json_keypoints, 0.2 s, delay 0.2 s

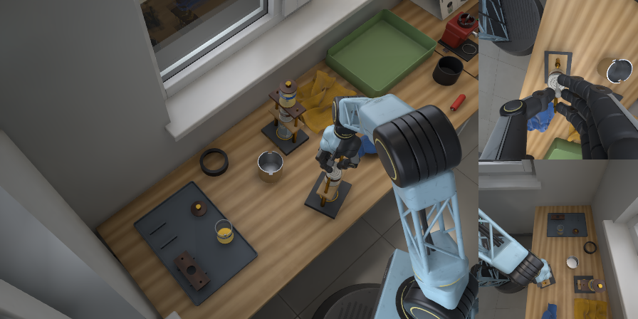R 415 -345 249, 0 0 -100, 100 -10 -1, 9, tips 0 -18 176, 30 7 177, 0 15 179, -30 6 176. Camera 340 422 1564, 24 -43 -87, -91 -41 -5
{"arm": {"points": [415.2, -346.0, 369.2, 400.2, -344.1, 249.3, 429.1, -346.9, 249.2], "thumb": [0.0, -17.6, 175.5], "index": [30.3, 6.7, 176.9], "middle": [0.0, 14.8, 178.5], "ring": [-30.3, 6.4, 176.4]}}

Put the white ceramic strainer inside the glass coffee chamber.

{"arm": {"points": [414.6, -345.1, 334.0, 404.9, -344.1, 214.0, 424.8, -346.1, 214.0], "thumb": [0.0, -12.4, 173.7], "index": [30.3, 6.6, 177.0], "middle": [0.0, 5.9, 175.3], "ring": [-30.3, 6.3, 176.5]}}
